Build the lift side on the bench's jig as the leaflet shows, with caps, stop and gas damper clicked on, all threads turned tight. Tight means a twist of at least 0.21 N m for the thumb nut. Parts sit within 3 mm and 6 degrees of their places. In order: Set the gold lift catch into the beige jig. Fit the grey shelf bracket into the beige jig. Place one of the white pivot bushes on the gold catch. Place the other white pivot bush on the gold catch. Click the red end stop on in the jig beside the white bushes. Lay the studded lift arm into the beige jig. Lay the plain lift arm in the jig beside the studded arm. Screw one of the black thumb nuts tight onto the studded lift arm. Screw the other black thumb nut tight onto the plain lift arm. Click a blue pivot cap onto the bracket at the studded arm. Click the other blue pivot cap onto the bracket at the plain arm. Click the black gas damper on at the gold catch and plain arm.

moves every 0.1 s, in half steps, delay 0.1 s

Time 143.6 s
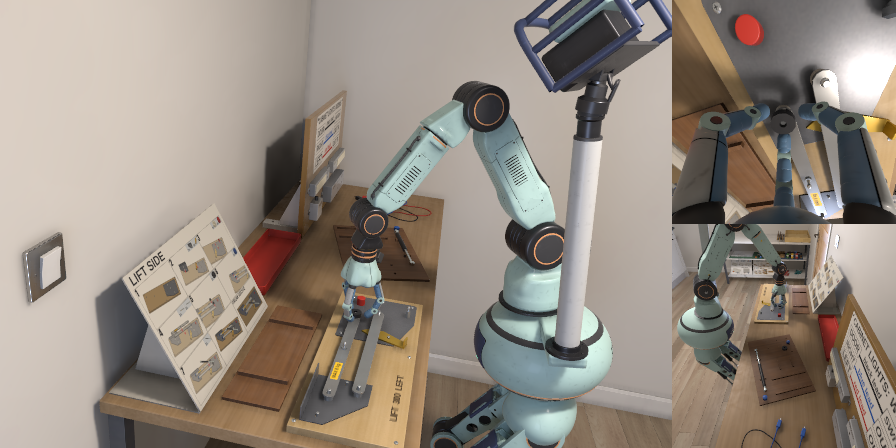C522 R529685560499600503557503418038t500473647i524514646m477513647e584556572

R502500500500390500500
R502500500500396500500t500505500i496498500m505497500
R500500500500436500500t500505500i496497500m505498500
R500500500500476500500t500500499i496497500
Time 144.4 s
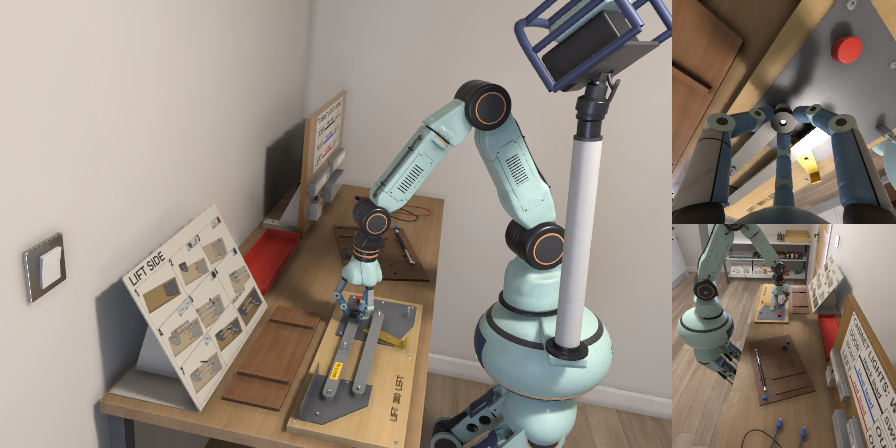C522 R529685560497600501600503496025t500478646i517510646m483510646e585556573

R500498500500590500500m518490490
R500498502500608500500t500515493i483491490m519489489
R502498502500612500500t500517492i480489488m521488487
R502498502500614500500t500519491i478488486m523486485
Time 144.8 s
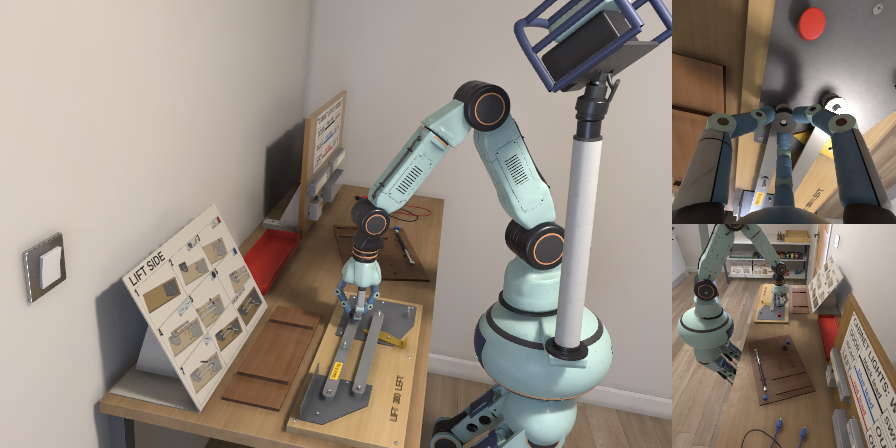C522 R529685559498600502583503445023t500480646i517509645m484509646e585556572

R502498502500614500500t500520490i477487486m525486484
R502498500500612500500
R502498500500612500500
R504498501500612500500
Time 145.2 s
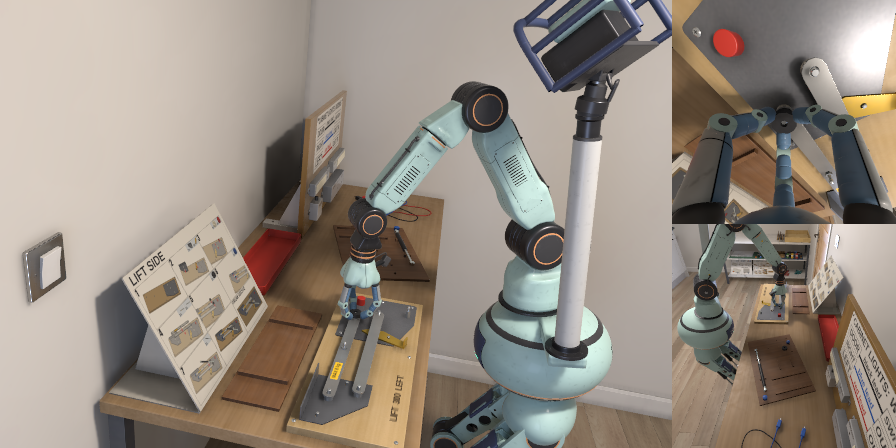C522 R529685560500600503524503403022t500481646i516510645m483509646e584557572

R504498501500612500500
R504498501500614498500
R504498501500612500500
R504498501500612500500
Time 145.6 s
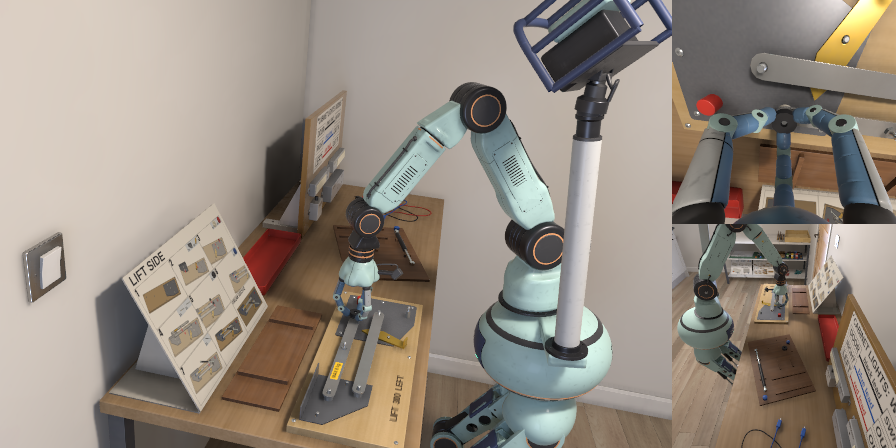C522 R529685560503600502436503424022t500481645i516510645m483509646e583557572

R502496498500612500500
R502496498500612500500
R502498498500612500500
R502498498500612500500
